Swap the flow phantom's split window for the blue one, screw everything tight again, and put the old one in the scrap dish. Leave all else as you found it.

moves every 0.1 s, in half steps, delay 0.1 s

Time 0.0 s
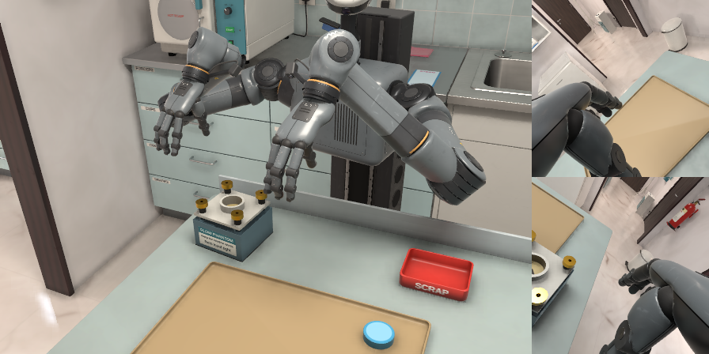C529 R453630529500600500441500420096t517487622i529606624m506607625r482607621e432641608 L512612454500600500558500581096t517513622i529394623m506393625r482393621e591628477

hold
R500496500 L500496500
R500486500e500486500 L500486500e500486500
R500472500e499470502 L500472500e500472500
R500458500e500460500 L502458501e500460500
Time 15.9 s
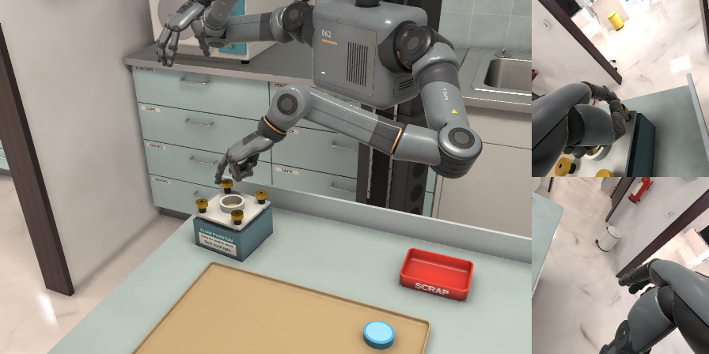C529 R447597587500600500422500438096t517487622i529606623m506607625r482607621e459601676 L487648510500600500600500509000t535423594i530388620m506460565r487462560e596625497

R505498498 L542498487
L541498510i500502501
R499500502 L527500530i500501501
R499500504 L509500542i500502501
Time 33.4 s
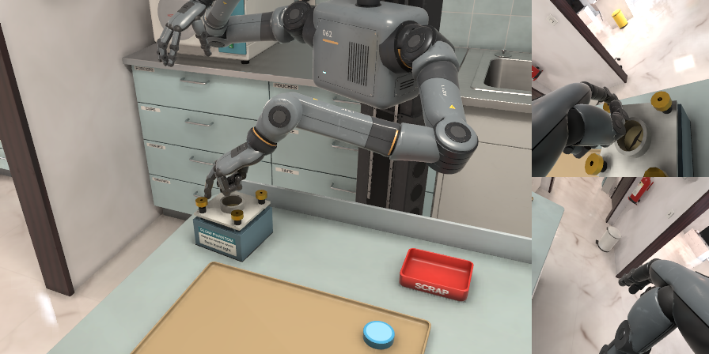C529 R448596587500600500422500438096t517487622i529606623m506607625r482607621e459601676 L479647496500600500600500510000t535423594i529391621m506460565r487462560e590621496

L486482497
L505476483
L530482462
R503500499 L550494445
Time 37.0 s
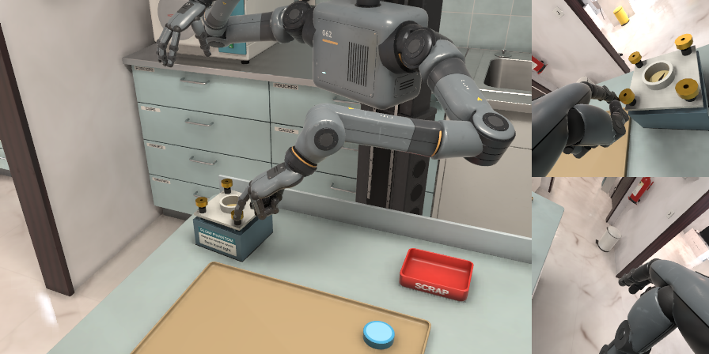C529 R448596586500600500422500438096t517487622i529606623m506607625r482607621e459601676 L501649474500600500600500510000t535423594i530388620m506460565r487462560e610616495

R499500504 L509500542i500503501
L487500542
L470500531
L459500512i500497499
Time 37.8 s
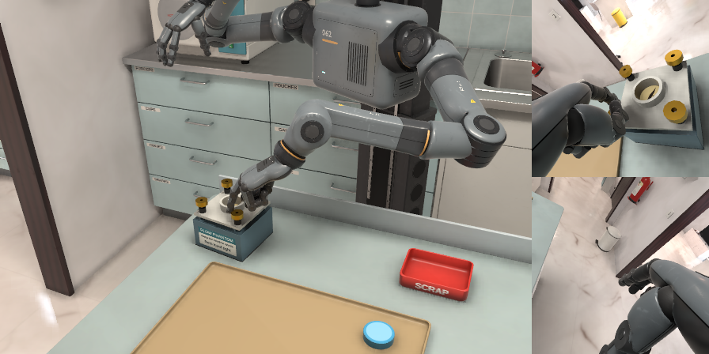C529 R447597587500600500422500438096t517487622i529606623m506607625r482607621e459601676 L494648480500600500600500508000t535423594i530390620m506460565r487462560e606618495

R504498495 L531500465
L544498487i500501500e540484503
L541498510i500501500e545484505
L527500530
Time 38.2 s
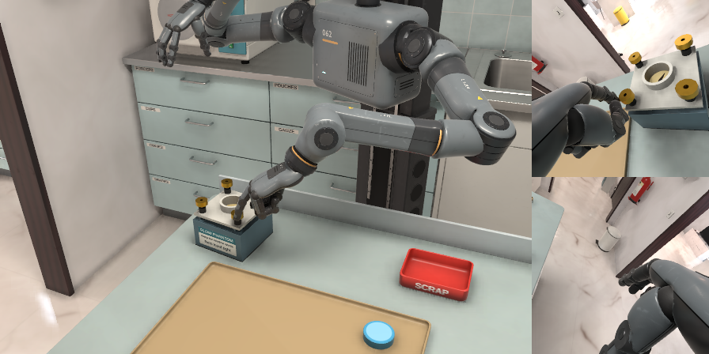C529 R448596586500600500422500438096t517487622i529606623m506607625r482607621e459601676 L501648474500600500600500510000t535423594i530388620m506460565r487462560e610616495

R499502504 L509500542i500502501
L487500544
L470498533
L458500513
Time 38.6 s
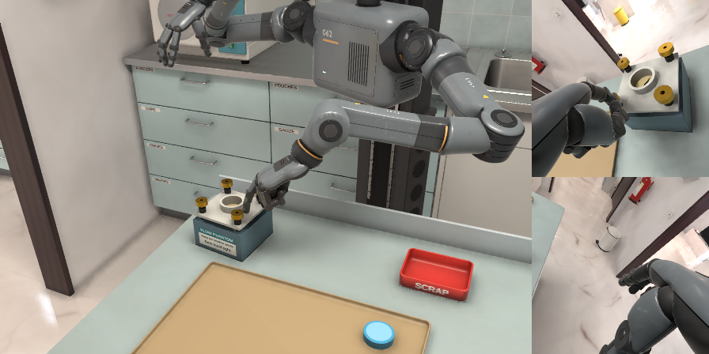C529 R448596586500600500422500438096t517487622i529606623m506607625r482607621e459601676 L502648482500600500600500510000t535423594i529394622m506460565r487462560e614615496

L456500491i500496499
L468502468
L484502453i500496498
L510500452i500497498
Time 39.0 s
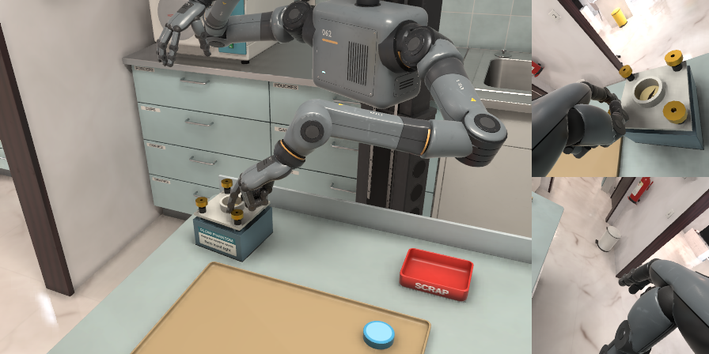C529 R447597587500600500422500438096t517487622i529606623m506607625r482607621e459601676 L494648479500600500600500509000t535423594i530389620m506460565r487462560e605617495

R503498497 L531500465i500500499
L543498489
L541498510
L529500529i500501500
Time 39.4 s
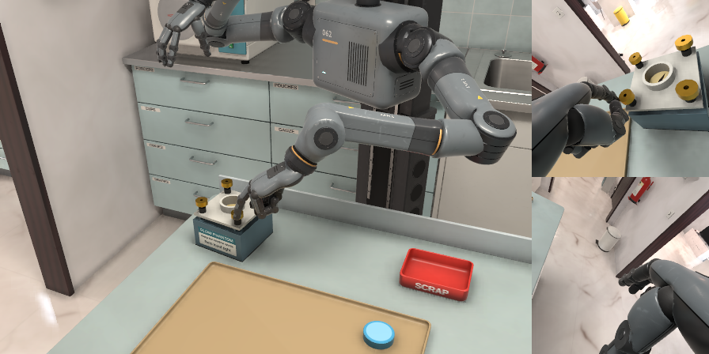C529 R448596586500600500422500438096t517487622i529606623m506607625r482607621e459601676 L502648475500600500600500510000t535423594i530388619m506460565r487462560e613615496

L510500540i500501501
R499500504 L487500544i500501501
L470498533i500501501
L458500513
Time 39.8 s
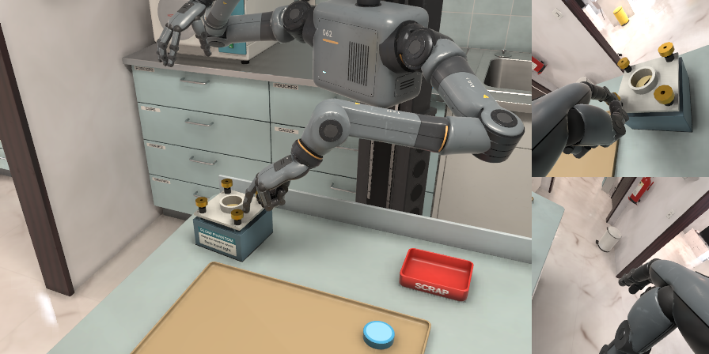C529 R448596586500600500422500438096t517487622i529606623m506607625r482607621e459601676 L502648482500600500600500510000t535423594i529393622m506460565r487462560e614615496

L454500490i501496499
L468502468
L484502453i501494498
L510500454i500497499
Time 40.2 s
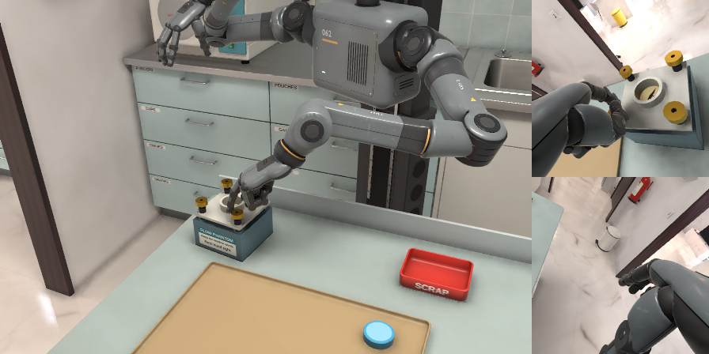C529 R447597587500600500422500438096t517487622i529606623m506607625r482607621e459601676 L494648480500600501600500508000t535423594i530389621m506460565r487462560e606617495

R503500497 L531500465i500499499
L544498487
R502498501 L541498510i500501500
L528500528i500503501
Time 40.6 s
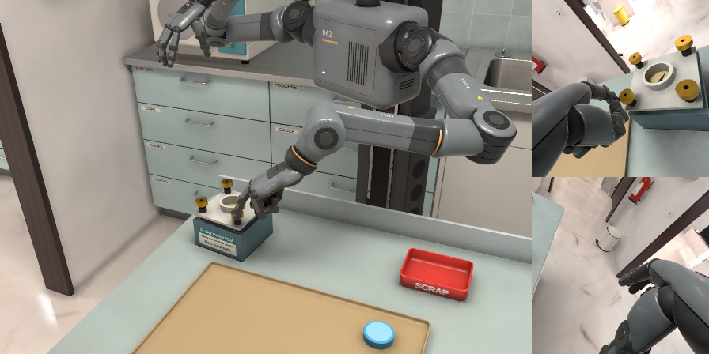C529 R448597586500600500422500438096t517487622i529606623m506607625r482607621e459601676 L501648474500600500600500510000t535423594i530387619m506460565r487462560e610615495

R499500504 L509500542i500503501
L486500546i500503501
L470498533
L459500512i500498500
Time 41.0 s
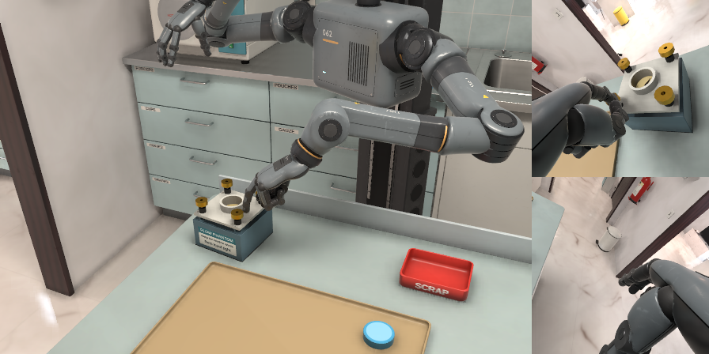C529 R448596587500600500422500438096t517487622i529606623m506607625r482607621e459601676 L502648482500600500600500510000t535423594i529394622m506460565r487462560e614615496

L457502489i501495499
L469500470i500497499
L487500456i501495498
R501500496 L511500455
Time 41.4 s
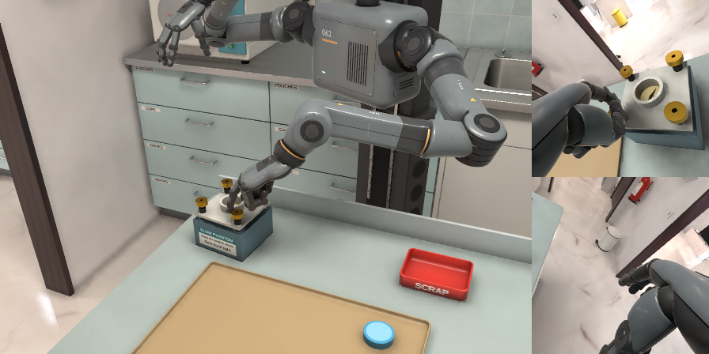C529 R447597587500600500422500438096t517487622i529606623m506607625r482607621e459601676 L494648480500600501600500509000t535423594i530389620m506460565r487462560e606617495

L527500464
R504498500 L523500479
Li500502501
Li500502501
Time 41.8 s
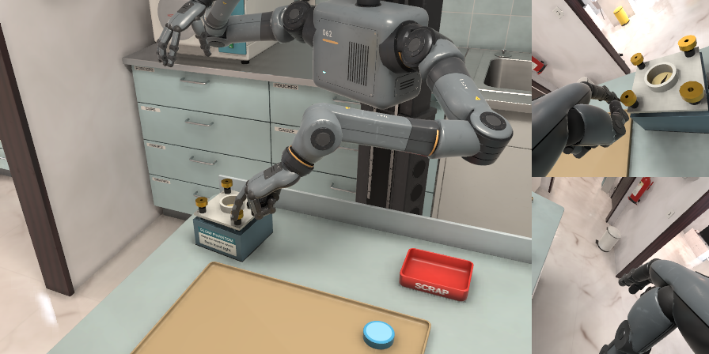C529 R448596586500600500422500438096t517487622i529606623m506607625r482607621e459601676 L499648474500600500600500509000t535423594i530388620m506460565r487462560e608616495

R497502501 L497500503
L501500503
L519500507
L533500515
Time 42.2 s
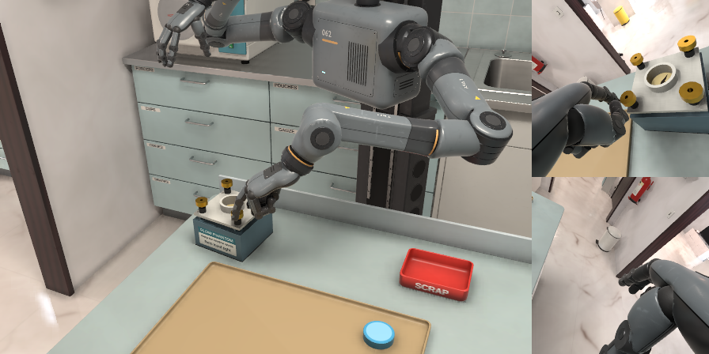C529 R448597586500600500422500438096t517487622i529606623m506607625r482607621e459601676 L499648474500600500600500510000t535423594i530390621m506460565r487462560e608616495

L529498529
L513498542i500501500
L489498543
L470498531
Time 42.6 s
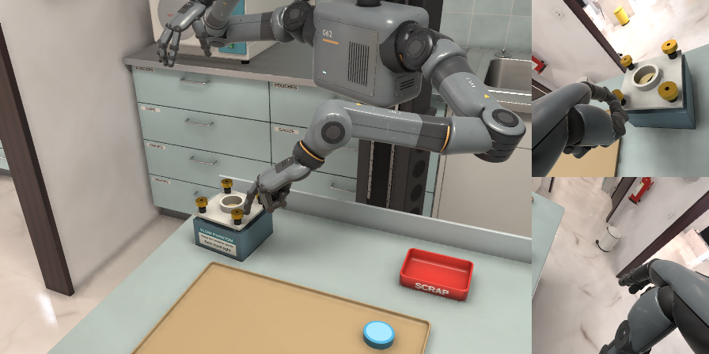C529 R448596586500600500422500438096t517487622i529606623m506607625r482607621e459601676 L504648480500600500600500510000t535423594i529391621m506460565r487462560e615615496

L459500512
L457502489
L468502468
L485502455i501495498
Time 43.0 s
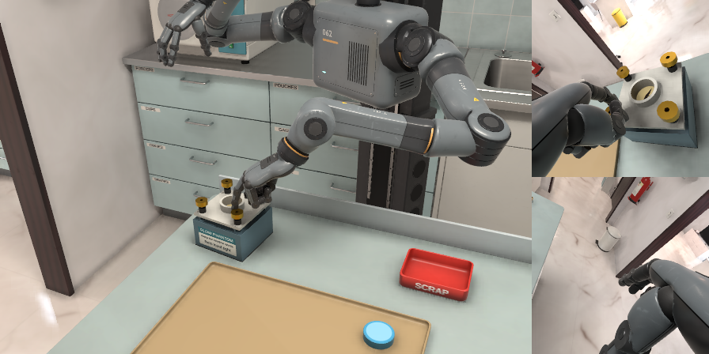C529 R448597587500600500422500438096t517487622i529606623m506607625r482607621e459601676 L495648481500600500600500508000t535423594i529391621m506460565r487462560e606617495

L512500453i500497499
R503498497 L531500465
L542498487
L541498510e543484504
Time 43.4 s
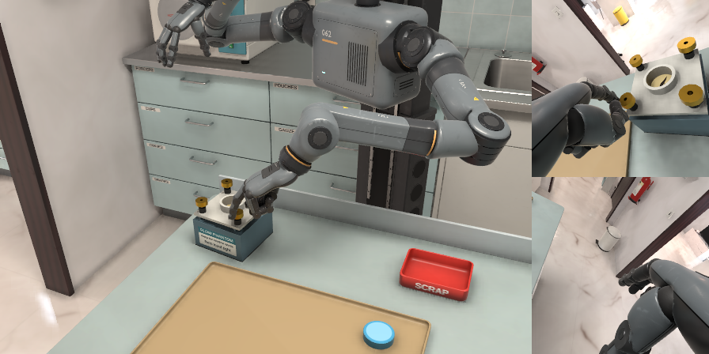C529 R448597586500600500422500438096t517487622i529606623m506607625r482607621e459601676 L499648474500600500600500509000t535423594i530387619m506460565r487462560e608616495

L529500529i500502501
R499500504 L509500542
L486502546i500502501
L469498535
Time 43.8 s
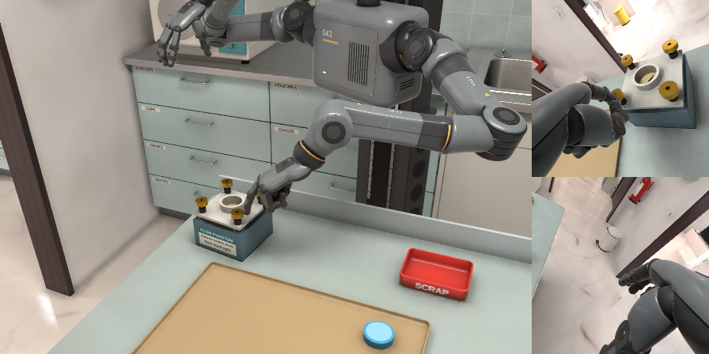C529 R448596586500600500422500437096t517487622i529606623m506607625r482607621e459601676 L504648480500600500599500510000t535423594i529391621m506460565r487462560e615614496

L459498512
L457500489
L469500470i500496499
L485500455
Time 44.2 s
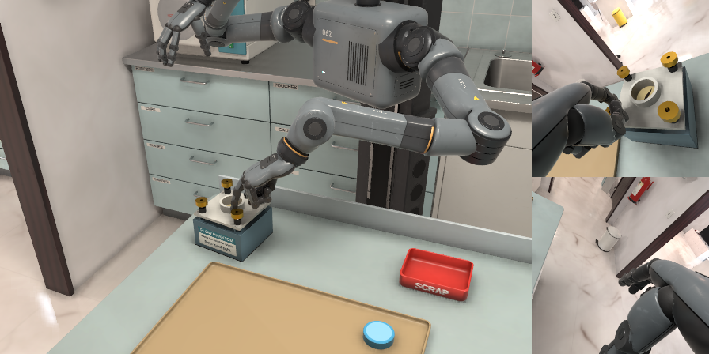C529 R448596587500600500422500438096t517487622i529606623m506607625r482607621e459601676 L495648482500600501600500509000t535423594i529391621m506460565r487462560e608616495

R501500496 L511500455i500498499
L529500466i500501500
L524500482i500499500
Li500501500
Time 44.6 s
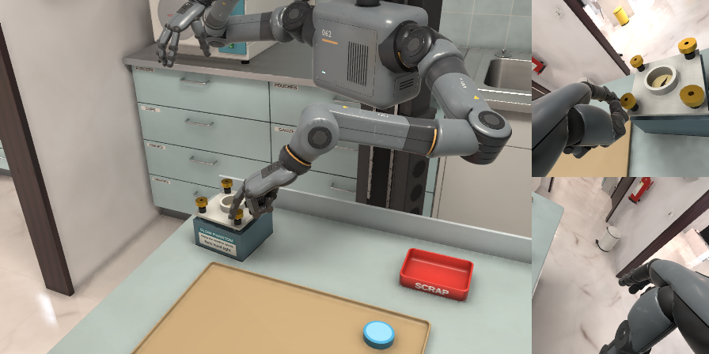C529 R448597586500600500422500438096t517487622i529606623m506607625r482607621e459601676 L498648474500600501600500509000t535423594i530388620m506460565r487462560e608615494

Li500502500
R497500501 L496500500
L499500502
L517498507
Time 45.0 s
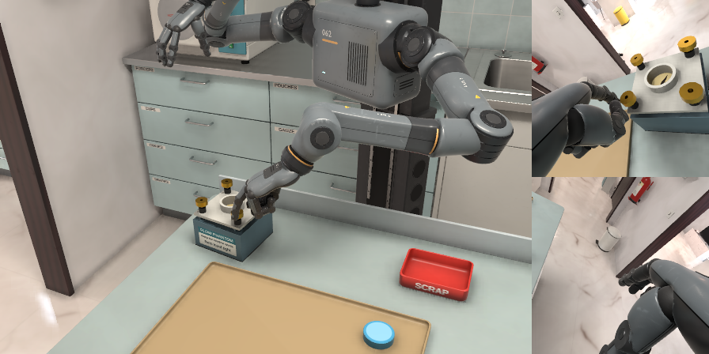C529 R447596586500600500422500438096t517487622i529606623m506607625r482607621e459601676 L498648474500600500600500509000t535423594i530390620m506460565r487462560e609615495

L533498513i500501501
L530500527
L516500541
L493500545
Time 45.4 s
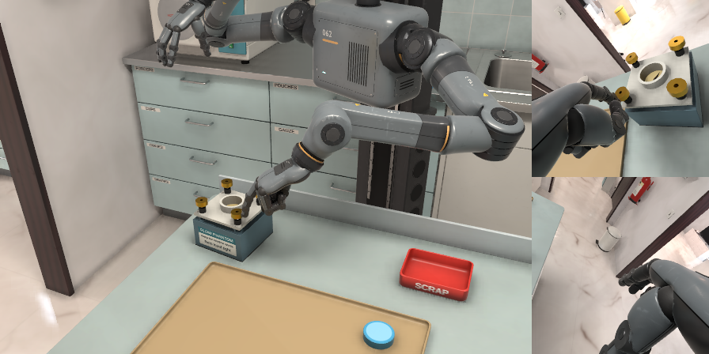C529 R448596586500600500422500438096t517487622i529606623m506607625r482607621e459601676 L504648477500600500599500510000t535423594i529391621m506460565r487462560e614614496

L476500533
L464500516i500498499
L458502498
L466500478
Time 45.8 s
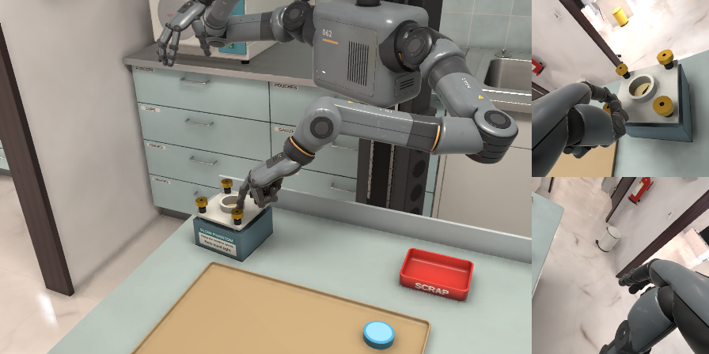C529 R448596587500600500422500438096t517487622i529606623m506607625r482607621e459601676 L498648483500600500600500509000t535423594i529393622m506460565r487462560e611616495

L479500461i500496498
R501500498 L501500455i500497499
L521500459
R503500497 L536498475
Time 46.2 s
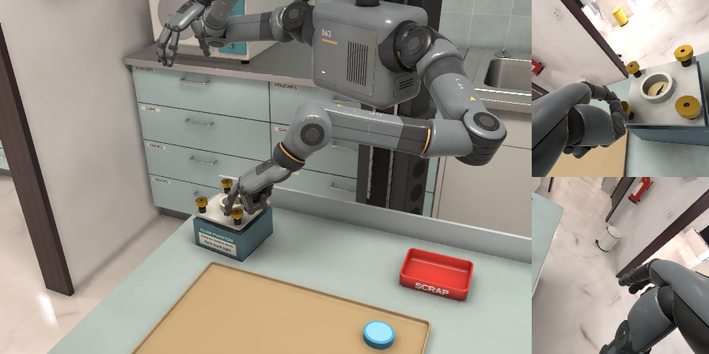C529 R447597587500600500422500438096t517487622i529606623m506607625r482607621e459601676 L495648476500600501600500509000t535423594i530387619m506460565r487462560e605616494

L540498497i500502501
L536500517i500503501
L527500530i500503501
R499500504 L513496537i500503501
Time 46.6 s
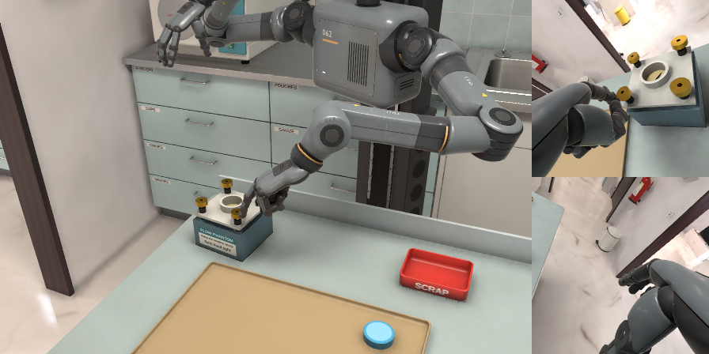C529 R448596586500600500422500438096t517487622i529606623m506607625r482607621e459601676 L503648476500600500599500510000t535423594i530389620m506460565r487462560e613614495

L508490535
L506480528i500501500
L509478527i500499500
L516486534
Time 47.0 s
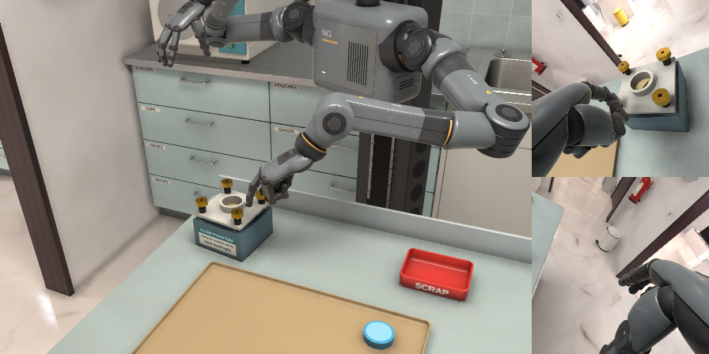C529 R447597587500600500422500438096t517487622i529606623m506607625r482607621e459601676 L505645483500600500600500510000t535423594i529391621m506460565r487462560e617613496

L522494541i500499500
L521500539
L518502531
L510500517
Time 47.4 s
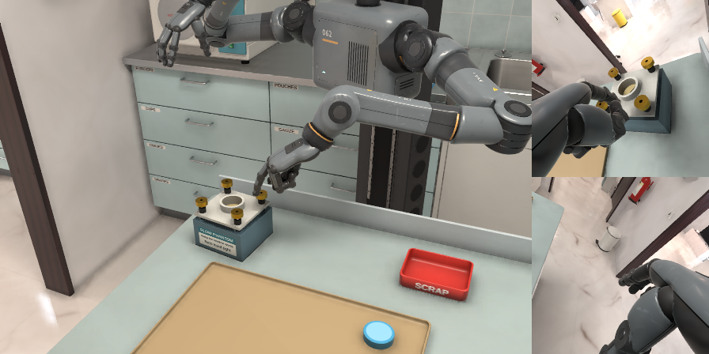C529 R448596587500600500422500438096t517487622i529606623m506607625r482607621e459601676 L510644492500600500600500509000t535423594i530390621m506460565r487462560e622611498

hold
hold
hold
L493514502
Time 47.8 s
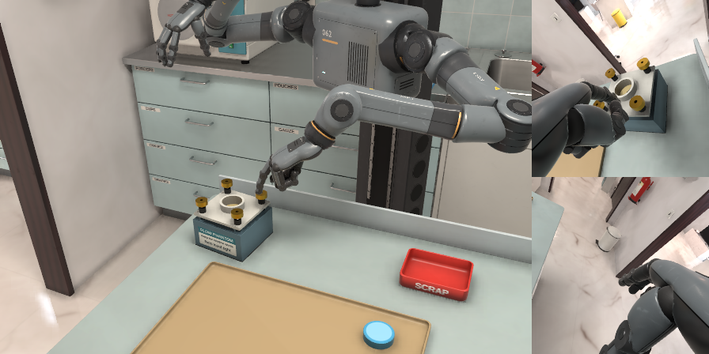C529 R448597586500600500422500438096t517487622i529606623m506607625r482607621e459601676 L510644492500600500600500509000t535423594i530390621m506460565r487462560e623611498

L488526504
L486526507
R500500500 L490518509
L506508507
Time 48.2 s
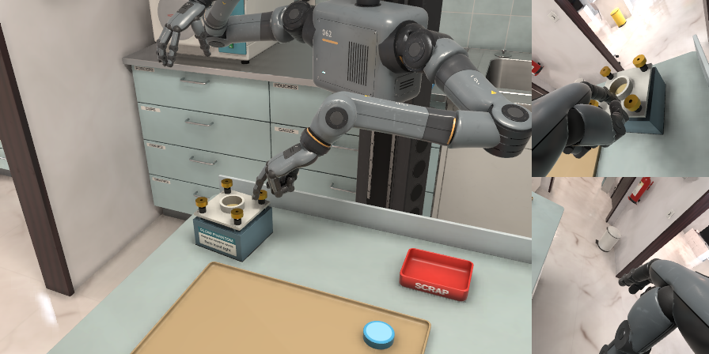C529 R448597586500600500422500438096t517487622i529606623m506607625r482607621e459601676 L508648493500600500600500509000t535423594i530390621m506460565r487462560e621614498

L523502503
L536500506e538476508
L539500516
L528500528
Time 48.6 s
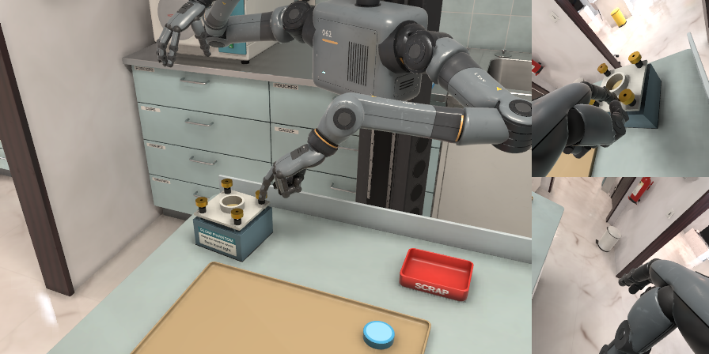C529 R448597586500600500422500438096t517487622i529606623m506607625r482607621e459601676 L513649495500600500600500510000t535423594i530389620m506460565r487462560e625612499

L511498543
L490498548
L471500536
L459500512
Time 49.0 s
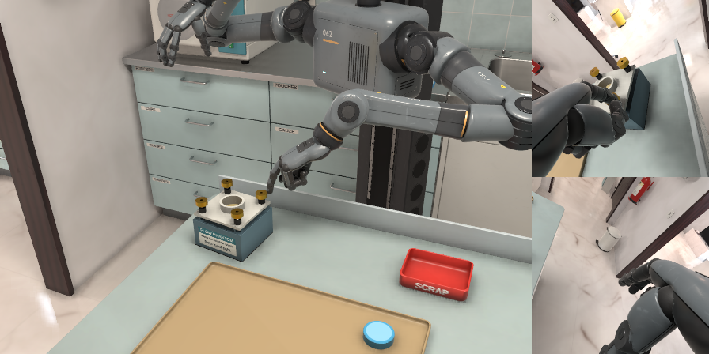C529 R448596587500600500422500438096t517487622i529606623m506607625r482607621e459601676 L514649502500600500600500510000t535423594i529394622m506460565r487462560e629611500

L457500489i500496498
L469500469i500496498
L487500456
L511500455i500498499
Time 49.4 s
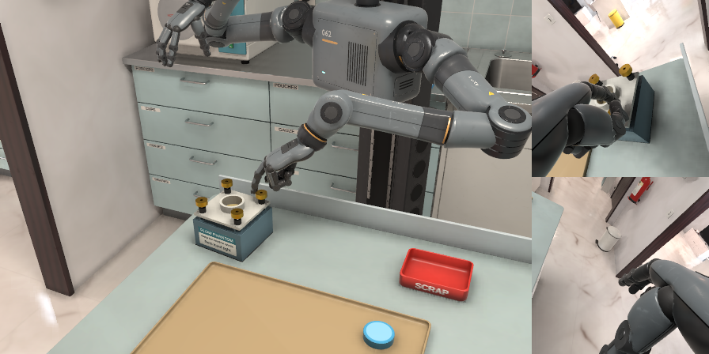C529 R447597587500600500422500438096t517487622i529606623m506607625r482607621e459601676 L507649500500600500600500508000t535423594i530389620m506460565r487462560e620614498

R503498497 L531498465
L542500487
L539500509
L527500530
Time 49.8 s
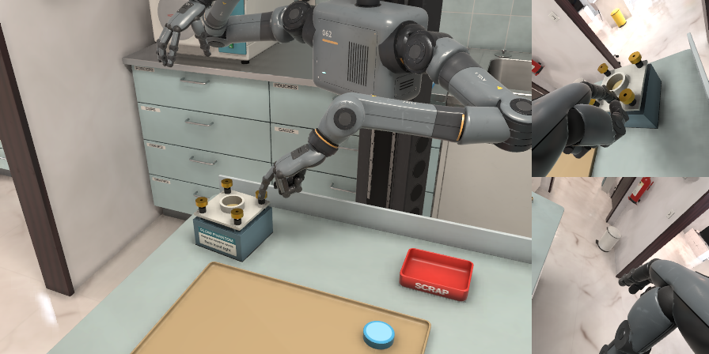C529 R448596586500600500422500438096t517487622i529606623m506607625r482607621e459601676 L514649495500600500600500510000t535423594i530387619m506460565r487462560e628610500

R499500504 L509498542i500502501
L488500547i500502501
L469500535
L458500513
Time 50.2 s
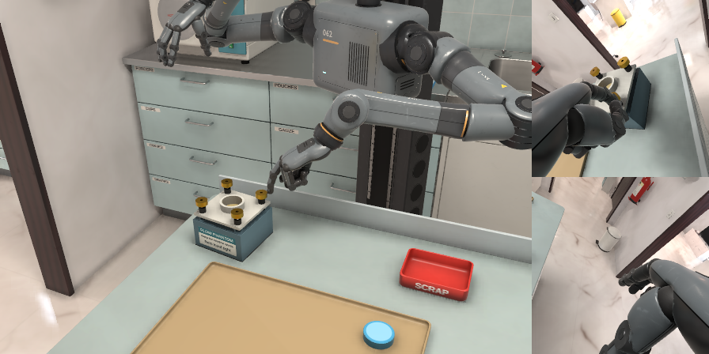C529 R448596586500600500422500437096t517487622i529606623m506607625r482607621e459601676 L514649502500600500600500510000t535423594i529394622m506460565r487462560e629610500

L456502491
L467500470i501495499
L484500453i501494498
R501500496 L510500452i500497499
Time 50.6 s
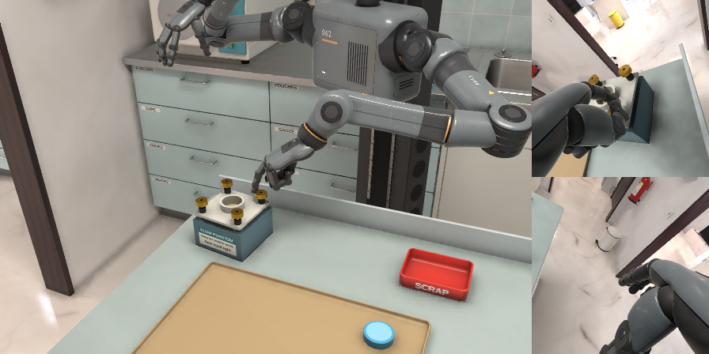C529 R447597587500600500422500438096t517487622i529606623m506607625r482607621e459601676 L506649499500600500600500508000t535423594i530388620m506460565r487462560e620614497

L531498465i500499500
R504498500 L541500488i500501500
L539498509
L527500530i500501500
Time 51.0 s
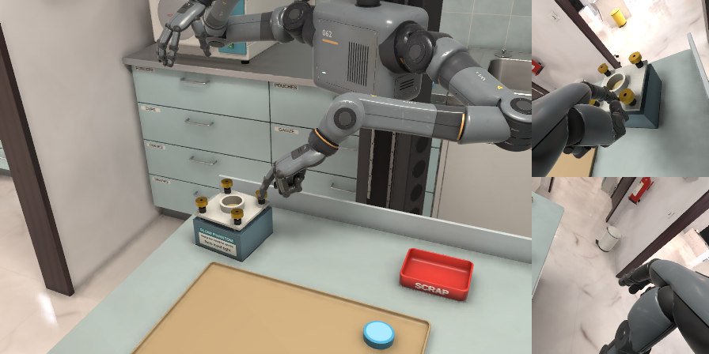C529 R448596586500600500422500438096t517487622i529606623m506607625r482607621e459601676 L513649495500600500600500509000t535423594i530387620m506460565r487462560e626610499

L510500540i500502501
L487500544
R497502503 L469500535
L457500515
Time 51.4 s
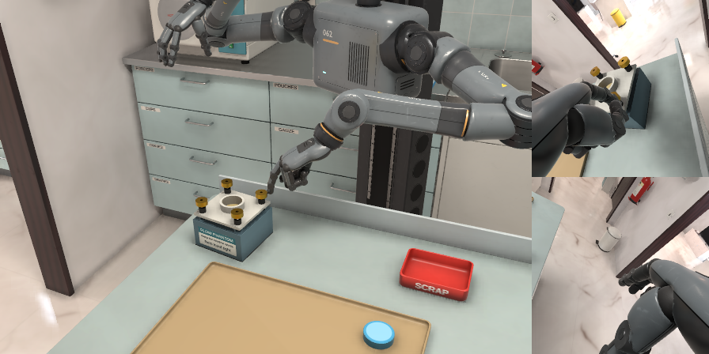C529 R448596586500600500422500437096t517487622i529606623m506607625r482607621e459601676 L514648502500600500600500510000t535423594i529395622m506460565r487462560e629610500

L454502490i501495499
L467500470i501495498
L485500455
L510500454i500496498
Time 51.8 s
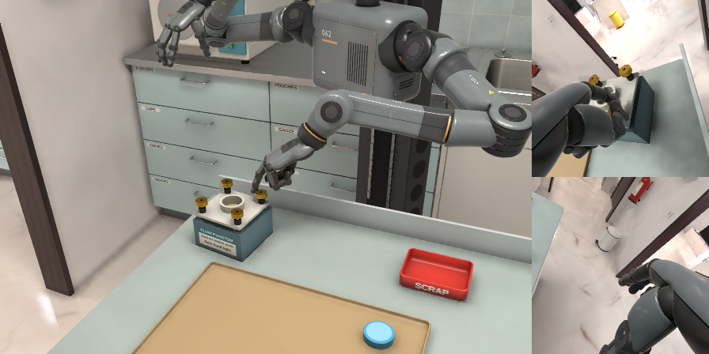C529 R447597587500600500422500438096t517487622i529606623m506607625r482607621e459601676 L507649500500600500600500508000t535423594i530389621m506460565r487462560e620614498

R503498497 L530498462i500499500
L543498485i500501500
L541498510i500503501
L527500530i500502501
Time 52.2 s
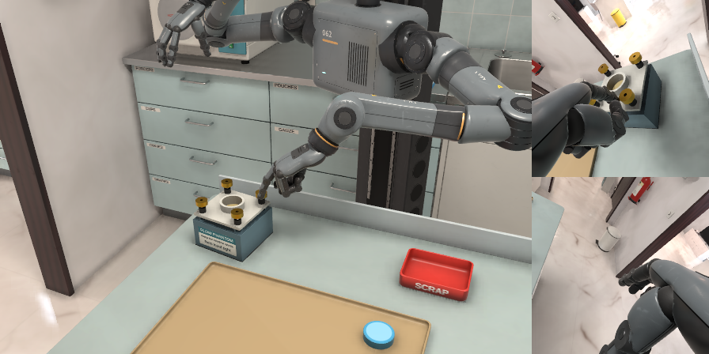C529 R448596586500600500422500438096t517487622i529606623m506607625r482607621e459601676 L513648495500600500600500509000t535423594i530387620m506460565r487462560e626610499

L510500540i500502501
R499500504 L487500544i500501500
L469500535
L458498513
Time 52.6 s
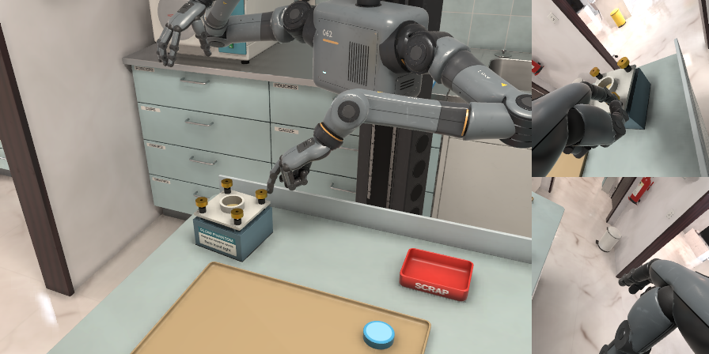C529 R448596586500600500422500438096t517487622i529606623m506607625r482607621e459601676 L514648502500600500600500510000t535423594i529394622m506460565r487462560e629609500

L457500489i501495499
L469500469i500497499
L485500455i500497499
R501500496 L511500457i500499499
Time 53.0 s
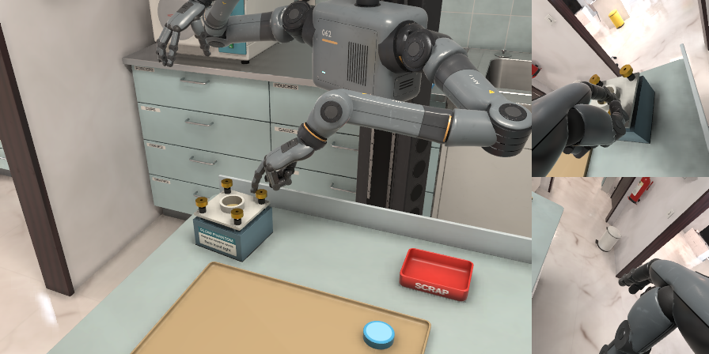C529 R447597587500600500422500438096t517487622i529606623m506607625r482607621e459601676 L507648500500600500600500508000t535423594i530389620m506460565r487462560e620613497

L531500465
L542500487i500501501
L541498510
L529500531i500502501
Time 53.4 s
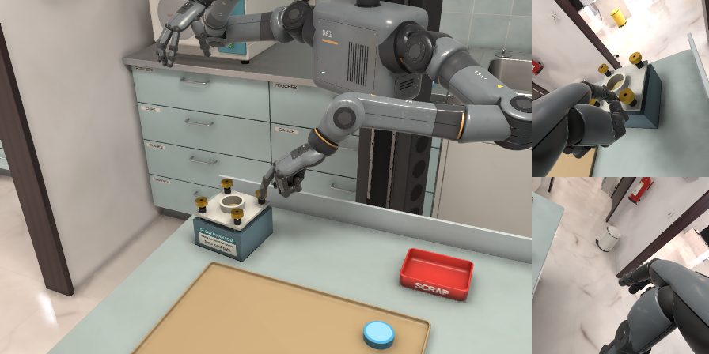C529 R448596586500600500422500438096t517487622i529606623m506607625r482607621e459601676 L514648495500600500600500510000t535423594i530388620m506460565r487462560e628608499

L509500542i500502501
R499500504 L487500544i500501500
L470498531
L459498512
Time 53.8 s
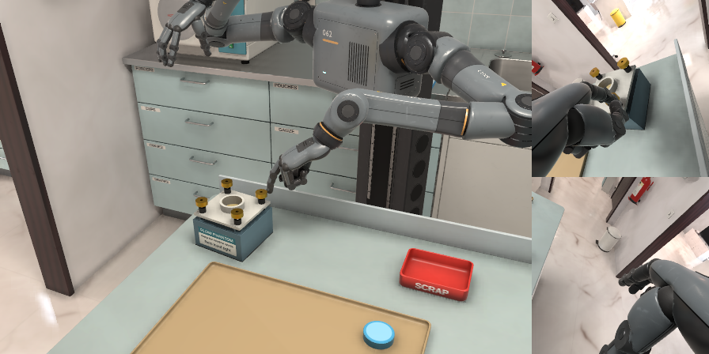C529 R448596587500600500422500438096t517487622i529606623m506607625r482607621e459601676 L514648502500600500600500510000t535423594i529395622m506460565r487462560e629609500

L456500491
L468502468
L486500454i501494498
R501500496 L510500454i500496499
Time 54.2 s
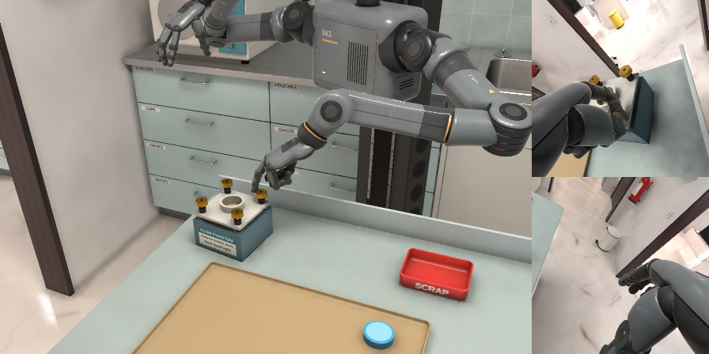C529 R447597587500600500422500438096t517487622i529606623m506607625r482607621e459601676 L507648500500600500600500508000t535423594i530389620m506460565r487462560e620613497

R504498495 L527500464i500499500
L523500479i500501500
hold
Li500502501
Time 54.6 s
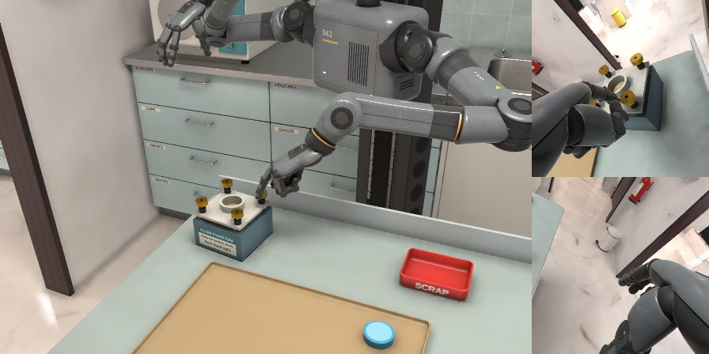C529 R448596586500600500422500438096t517487622i529606623m506607625r482607621e459601676 L511648494500600500600500509000t535423594i530388620m506460565r487462560e624610498

R497502503
L497500501
Li500501500
L504498501
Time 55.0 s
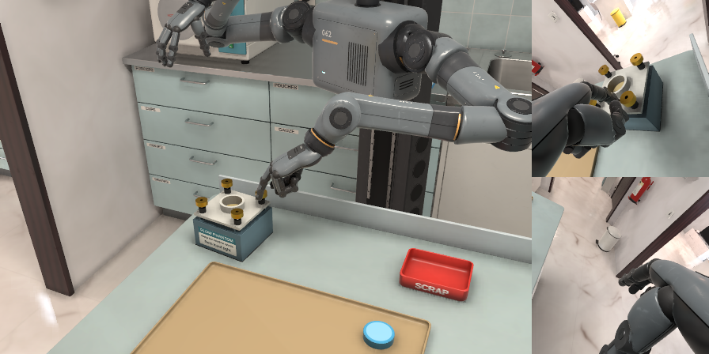C529 R448597586500600500422500438096t517487622i529606623m506607625r482607621e459601676 L510648494500600500600500509000t535423594i530389621m506460565r487462560e624610498

L519500507
L533500515e537474510
L529498531
L515498543i500501501
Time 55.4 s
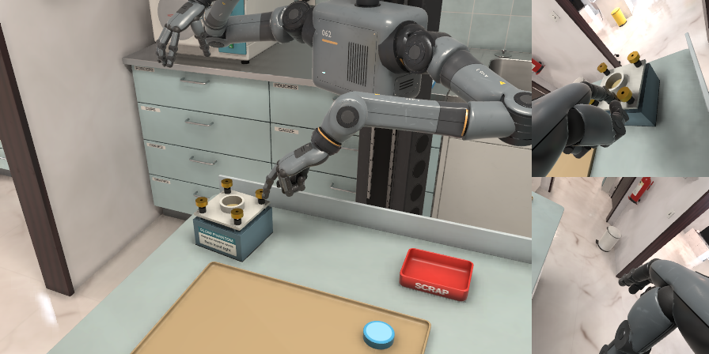C529 R447597586500600500422500438096t517487622i529606623m506607625r482607621e459601676 L515648495500600500599500510000t535423594i530389620m506460565r487462560e628608499

L490498546
L470498533
L457500511i500499499
L457502489i500498499
